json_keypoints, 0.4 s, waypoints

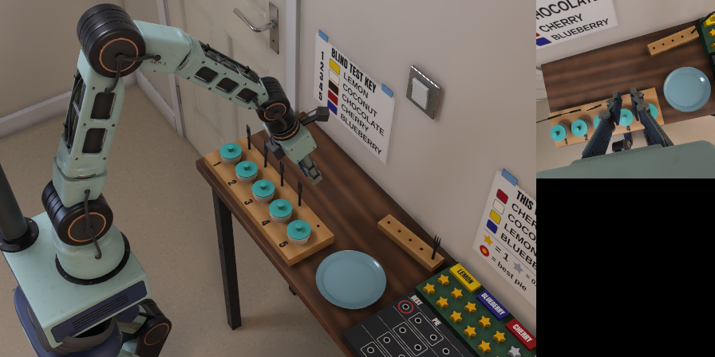R 527 -64 986, 36 -2 -93, -1 -100 2, 21. Base. Camera -136 -929 2164, 36 57 -74, 83 -56 -2
{"arm": {"points": [483.7, -61.1, 1098.1, 527.1, -43.4, 985.8, 526.6, -83.9, 986.5]}, "base": [0.0, 0.0, 0.000]}

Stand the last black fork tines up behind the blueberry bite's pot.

{"arm": {"points": [554.7, -190.7, 1091.1, 596.2, -170.4, 978.5, 597.9, -210.9, 979.1]}, "base": [0.1, 0.0, 0.000]}
